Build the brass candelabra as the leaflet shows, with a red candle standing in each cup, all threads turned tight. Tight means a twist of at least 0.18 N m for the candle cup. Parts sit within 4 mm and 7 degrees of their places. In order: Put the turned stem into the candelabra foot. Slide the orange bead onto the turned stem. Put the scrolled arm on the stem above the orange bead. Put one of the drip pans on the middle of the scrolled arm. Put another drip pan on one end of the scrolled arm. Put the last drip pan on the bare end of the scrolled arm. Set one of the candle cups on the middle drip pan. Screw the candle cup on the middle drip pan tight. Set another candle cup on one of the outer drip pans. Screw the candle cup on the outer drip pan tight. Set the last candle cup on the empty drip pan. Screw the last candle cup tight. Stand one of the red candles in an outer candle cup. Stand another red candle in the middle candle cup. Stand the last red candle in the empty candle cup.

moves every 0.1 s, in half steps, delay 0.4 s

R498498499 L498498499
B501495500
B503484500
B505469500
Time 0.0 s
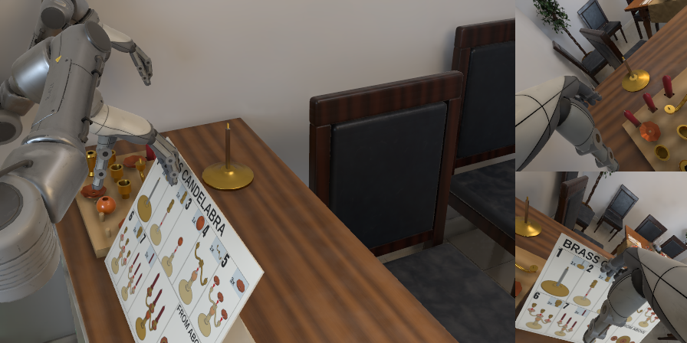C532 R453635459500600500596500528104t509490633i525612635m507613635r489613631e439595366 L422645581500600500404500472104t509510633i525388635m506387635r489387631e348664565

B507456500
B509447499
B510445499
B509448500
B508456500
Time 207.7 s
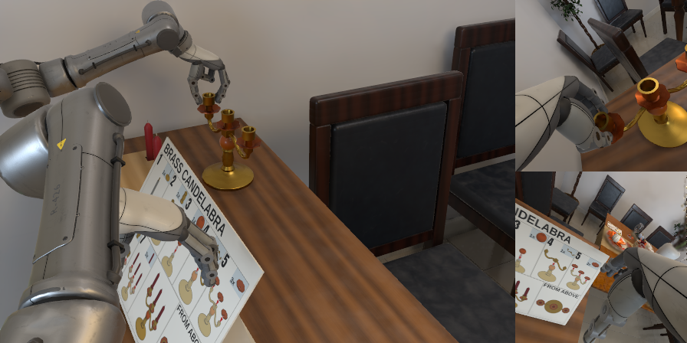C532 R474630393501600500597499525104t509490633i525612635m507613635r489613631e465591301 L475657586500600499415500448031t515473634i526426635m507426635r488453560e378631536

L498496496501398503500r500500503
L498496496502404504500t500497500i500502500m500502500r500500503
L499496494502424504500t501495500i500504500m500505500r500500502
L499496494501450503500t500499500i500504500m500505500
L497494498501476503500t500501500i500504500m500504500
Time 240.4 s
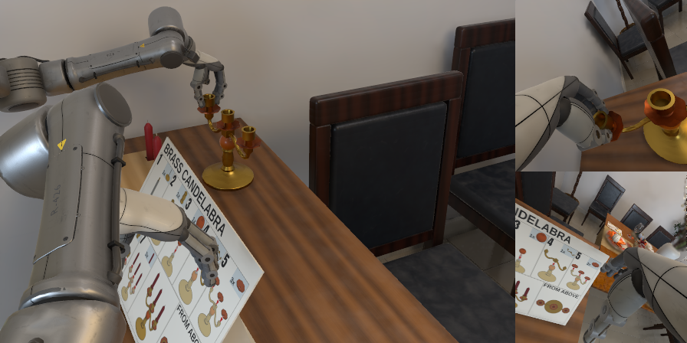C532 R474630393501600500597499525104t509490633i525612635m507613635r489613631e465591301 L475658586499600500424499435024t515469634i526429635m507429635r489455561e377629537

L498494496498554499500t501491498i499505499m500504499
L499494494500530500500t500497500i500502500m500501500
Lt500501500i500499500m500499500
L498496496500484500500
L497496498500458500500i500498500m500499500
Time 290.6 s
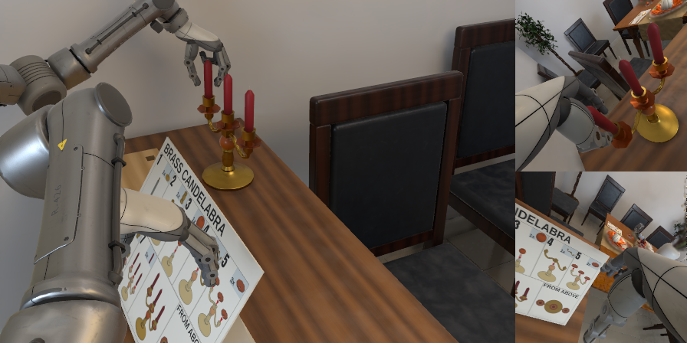C532 R474630393501600500597499525104t509490633i525612635m507613635r489613631e465591301 L474645586504600499401504491032t515473634i526425636m507425635r489457571e387628533

L500420488t499505500i500495500m500495500
L502440475t499508500i500492500m500492500
L507452445t498510500i500490500m500490500
L510456418t498510500i500491500m500491500e523518479
L503452407m500494500e521520478
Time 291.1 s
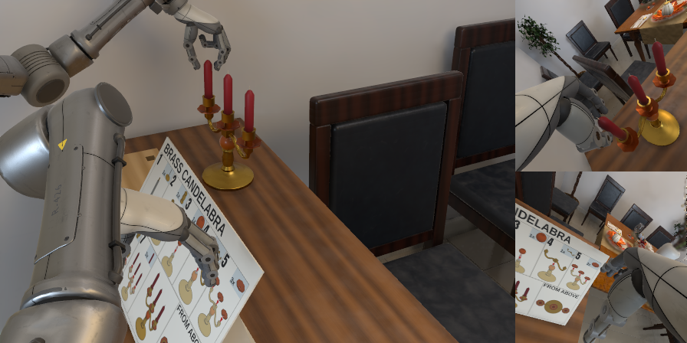C532 R474630393501600500597499525104t509490633i525612635m507613635r489613631e465591301 L474632586504600499401504491032t515474634i526425636m507425635r489457571e389621535

L497448410497500501500
L490456434
L491470459e503494502
L495484482e497492505
hold
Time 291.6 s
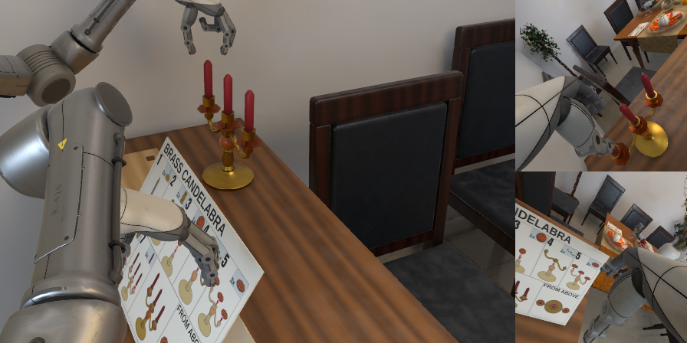C532 R474630393501600500597499525104t509490633i525612635m507613635r489613631e465591301 L476618570504600499401504490058t513486634i526413636m507412635r489457571e393622533

L499498497
L498498496500500500500
hold
hold
hold
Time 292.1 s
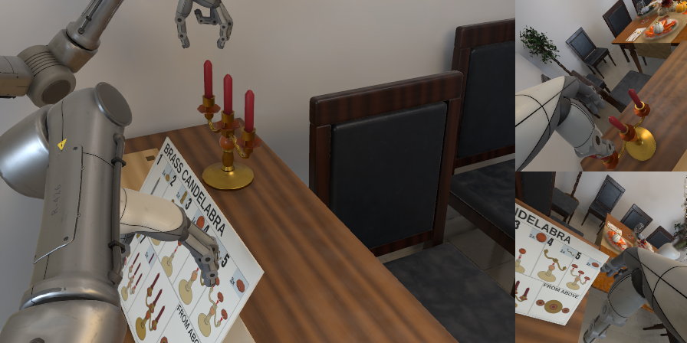C532 R474630393501600500597499525104t509490633i525612635m507613635r489613631e465591301 L475611561504600498401504490059t512487634i526412636m507412635r489457571e393622533

hold
L499498497
hold
hold
hold
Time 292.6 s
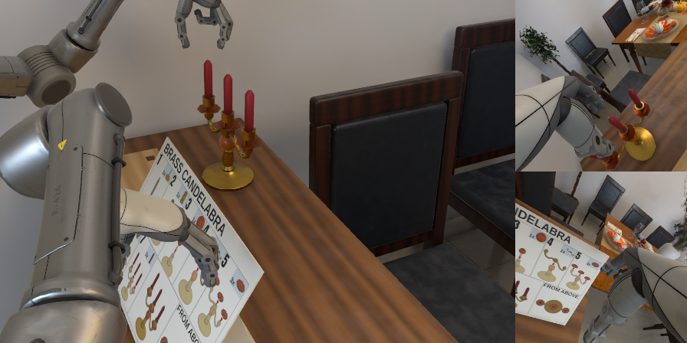C532 R474630393501600500597499525104t509490633i525612635m507613635r489613631e465591301 L475611561504600498401504490059t512487634i526412636m507412635r489457571e393622533

hold
hold
hold
hold
hold
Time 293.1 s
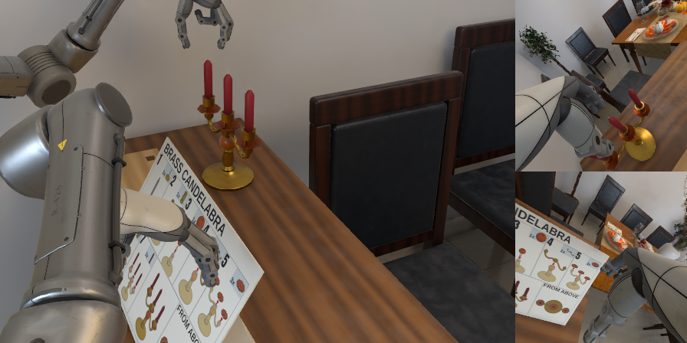C532 R474630393501600500597499525104t509490633i525612635m507613635r489613631e465591301 L475611561504600498401504490059t512487634i526412636m507412635r489457571e393622533

done
